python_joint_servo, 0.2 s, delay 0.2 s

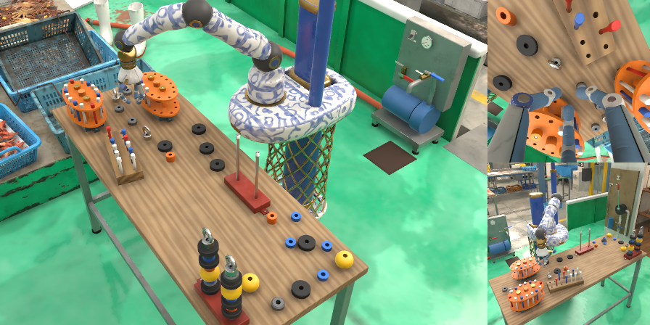R joints 6 45 -42 92 34 56 13, 478 -288 171, 0 -1 -100, 32 -95 0, 27, tips 0 -21 146, 19 11 147, -19 11 147. Torso joints 578. Base. Camera 1097 1301 1326, -44 -60 -67, -82 58 1
arm.servo_j([0.106, 0.788, -0.729, 1.604, 0.595, 0.984, 0.222])
arm.gripper.move(0.027)
arm.move_thumb(0.000, -0.021, 0.146)
arm.move_index(0.019, 0.011, 0.147)
arm.move_middle(-0.019, 0.011, 0.147)
torso.move(0.578)
base.move(0.000, 0.000, 0.000)

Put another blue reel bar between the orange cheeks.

arm.servo_j([0.007, 0.882, -0.692, 1.455, 0.617, 1.027, 0.368])
arm.move_index(0.018, 0.011, 0.147)
arm.move_middle(-0.019, 0.010, 0.147)
